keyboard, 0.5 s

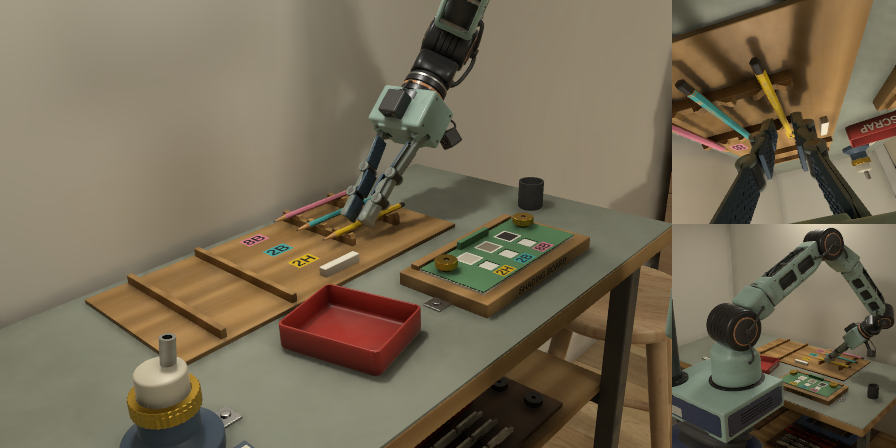R 16 354 892, -50 71 -50, 70 -1 -71, 20. Base. Camera 396, -2 39 92, 100 6 0

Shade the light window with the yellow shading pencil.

> a7 f10 s8
